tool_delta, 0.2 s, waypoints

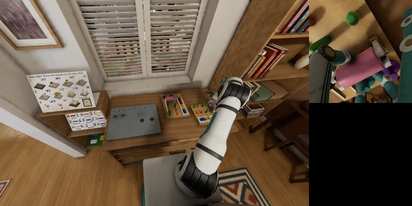R 552 732 630, 1 100 -2, 99 0 15, 42, tips 0 -31 147, 99 -32 140, 16 23 146, -17 23 146, -90 -29 145. Base. Head -8 48. Camera 814, 0 74 67, 100 0 0

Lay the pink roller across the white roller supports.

R500500500500500500507t500496500i502499499m504504500r497503500l496499498 B500500500
